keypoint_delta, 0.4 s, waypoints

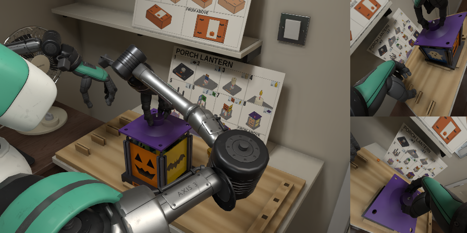R -51 489 808, 0 100 -1, 60 0 80, 33, tips 15 22 124, 24 69 125, 6 70 125, -10 43 56, -22 42 51. L -232 511 931, -1 100 0, -94 0 -35, 41, tips 15 -19 124, 21 -75 126, 4 -75 125, -13 -75 122, -27 -77 109. Base. Camera 1556, 0 52 86, 100 0 0

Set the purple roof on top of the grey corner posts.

R502511498508501514490501490t501512498i499493499m500495499r500499500l501499501 L501500499t500500501i500500500m500501500l500500500 B500500500
